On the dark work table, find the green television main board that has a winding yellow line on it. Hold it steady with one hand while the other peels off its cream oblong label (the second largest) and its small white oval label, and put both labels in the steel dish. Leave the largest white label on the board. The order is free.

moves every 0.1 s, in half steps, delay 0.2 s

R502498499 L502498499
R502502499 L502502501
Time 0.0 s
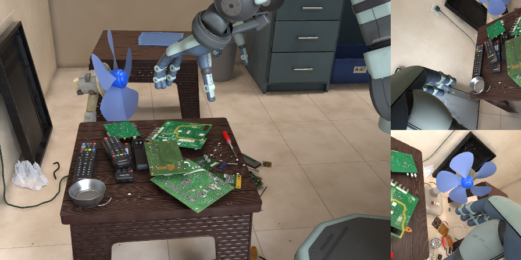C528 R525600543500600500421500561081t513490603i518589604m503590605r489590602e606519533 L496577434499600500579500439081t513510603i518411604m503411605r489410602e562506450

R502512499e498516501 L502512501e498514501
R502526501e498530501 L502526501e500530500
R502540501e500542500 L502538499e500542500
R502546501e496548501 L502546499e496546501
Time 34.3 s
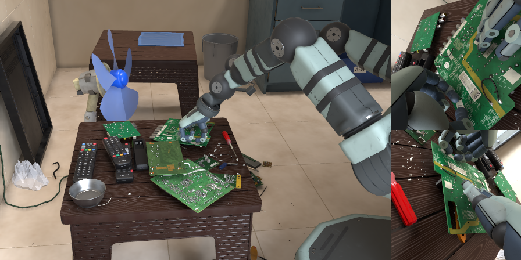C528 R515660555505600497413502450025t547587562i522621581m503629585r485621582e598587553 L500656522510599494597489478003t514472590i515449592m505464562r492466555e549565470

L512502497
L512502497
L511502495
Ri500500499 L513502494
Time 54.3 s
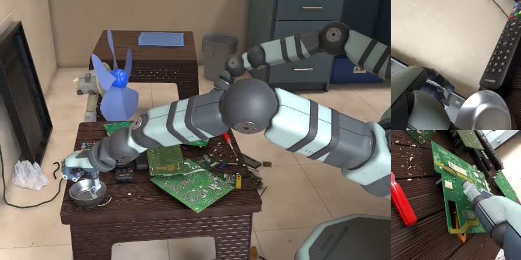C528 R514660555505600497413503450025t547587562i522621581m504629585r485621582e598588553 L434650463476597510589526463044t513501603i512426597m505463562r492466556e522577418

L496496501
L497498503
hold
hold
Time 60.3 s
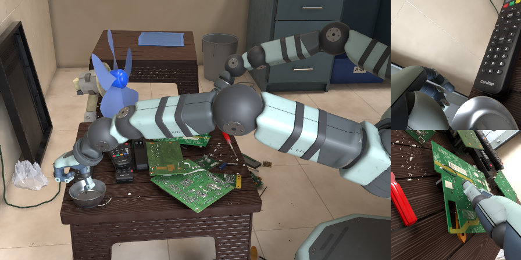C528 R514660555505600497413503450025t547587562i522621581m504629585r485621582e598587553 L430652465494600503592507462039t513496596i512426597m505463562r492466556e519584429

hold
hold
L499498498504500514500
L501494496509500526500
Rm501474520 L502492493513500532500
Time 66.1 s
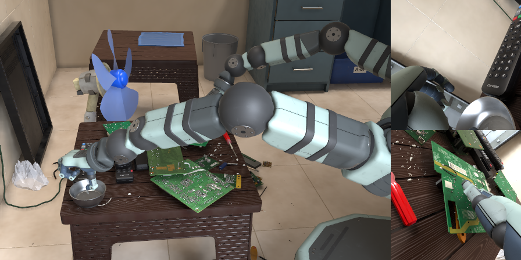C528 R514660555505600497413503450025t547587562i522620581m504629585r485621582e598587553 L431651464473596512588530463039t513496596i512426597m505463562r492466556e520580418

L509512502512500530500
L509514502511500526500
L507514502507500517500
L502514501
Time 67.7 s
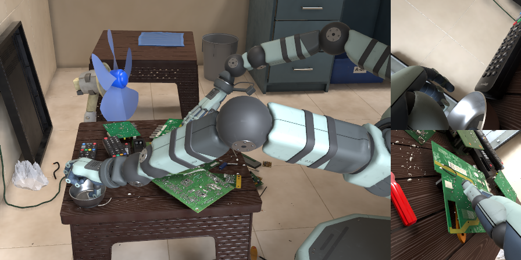C528 R514660555505600497413503450025t547587562i522621581m504629585r485621582e598587553 L433655465454586520580550467039t513496596i512426597m505463562r492466556e520584414

Ri500499501
hold
hold
Ri500499500 L478504489
Ri500500499 L459504478
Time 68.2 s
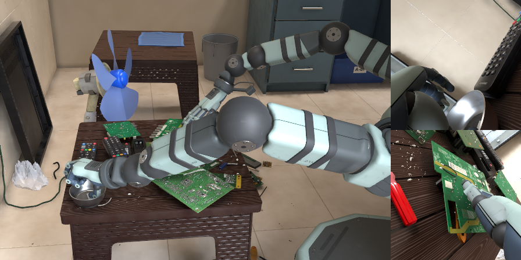C528 R514660555505600497413503450025t547587562i522621581m504629585r485621582e598587553 L433655465454586520580550467038t513495596i512426597m505463562r492466556e519584414

L466500482
Ri500499501 L485494492499500498500t499501500
Ri500500501m501475520 L496486501495500489500
L499478504490500480500
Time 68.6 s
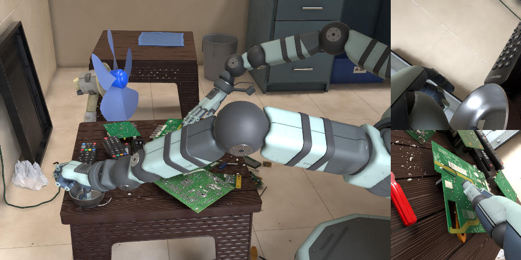C528 R514660555505600497413503450025t547587562i522621581m504629585r485621582e598587553 L427655462454587519580550467038t513495596i512426597m505463562r492466556e519586414

L502476506489500476500
L504482505489500476500
Ri500500499 L503490503493500483500
Ri500499500m501474521
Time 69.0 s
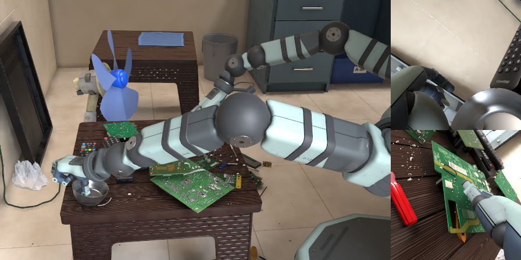C528 R515660555505600497413503450026t547587562i522621581m504630585r485622582e598587553 L427651462466593514586536464039t512496596i512426597m505463562r492466556e520582418

L500502500
Ri500499501
Ri500500501
Rm501475520 L500504500503500497500
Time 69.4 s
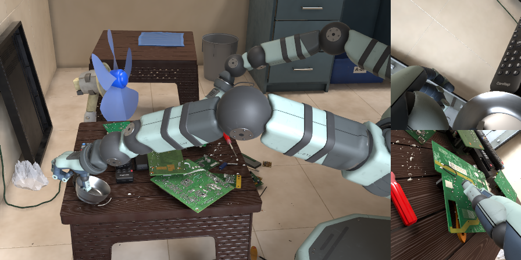C528 R515660555505600497413503450025t547587562i522620581m504630585r485622582e598587553 L428650463471595512588531463039t512496596i512426597m505463562r492466556e520581419

L499510496511500495500
L496516495519498493500
Rm501474520 L496518493521500492500
L495518497520500490500
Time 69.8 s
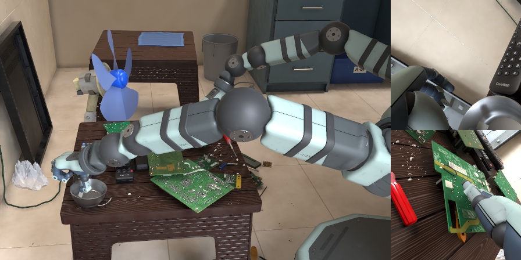C528 R515660555505600497413503450025t547587562i522621581m504630585r485622582e598587553 L428652462474595517588531465039t512496596i512426597m505463562r492466556e519584417

L495516497518500491500
Rm501473520 L498514499515500494500
Ri500500499 L498512499514500496500
hold
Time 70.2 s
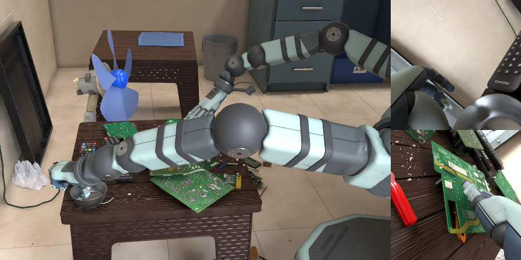C528 R514660555505600497413503450025t547587562i522621581m504629585r485621582e598587553 L427655462480593530590530470039t512496596i512426597m505463562r492466556e518589414

L500504500
Ri500501500
Ri500500501
hold
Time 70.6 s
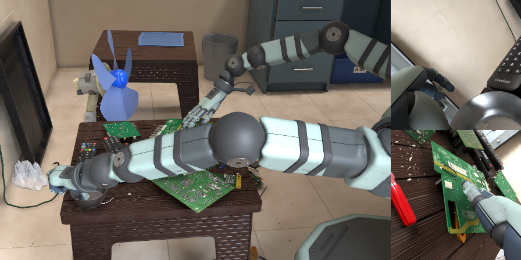C528 R514660555505600497413503450025t547587562i522621581m504629585r485621582e598587553 L427656462480592535591530471039t512496596i512426597m505463562r492466556e518591413

hold
L501506502
Ri500501499 L501508502
hold
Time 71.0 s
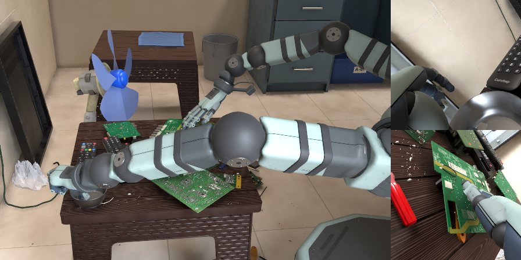C528 R514660555505600497413503450025t547587562i522621581m504629585r485621582e598587553 L427656462480592535591530471039t512496596i512426597m505463562r492466556e518591413

Ri500499500
Ri500499501
Lt501500500
L500500500
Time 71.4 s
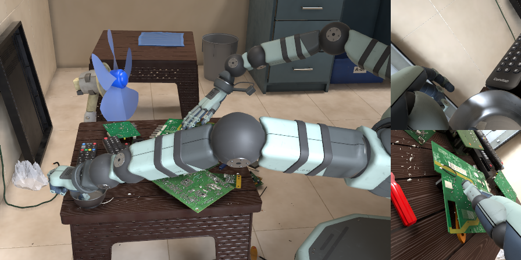C528 R514660555505600497413503450025t547587562i522621581m504629585r485621582e598587553 L427657462480592535591530471038t512495596i512426597m505463562r492466556e517591413

Rm501473520 L500492500
L500484500t500501500
hold
hold
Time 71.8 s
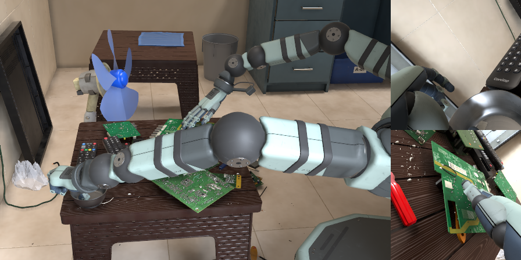C528 R514660555505600497413503450025t547587562i522621581m504629585r485621582e598587553 L427656462481592535591530471038t513495596i512426597m505463562r492466556e518591413

hold
L501500502
Rm501472520
hold
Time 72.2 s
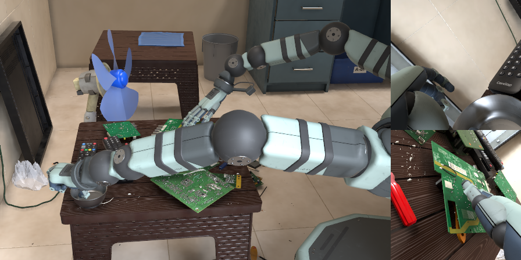C528 R514660555505600497413503450025t547587562i522621581m504629585r485621582e598587553 L427655462480592535591530471039t513496596i512426597m505463562r492466556e518590413

hold
hold
Rm501472520 L498502501499500498500
L496504499493498498500
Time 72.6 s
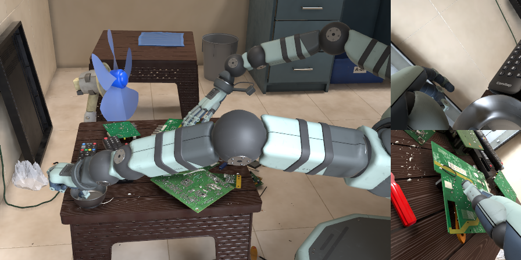C528 R514660554505600497413503450025t547587562i522621581m504629585r485621582e598587553 L427655462480592535591530471039t513496596i512426597m505463562r492466556e518590413

Rm501473520 L493508498487494497500
L493510498481486497500
L491512496478480496500
Rm501474520 L493508496480474495500
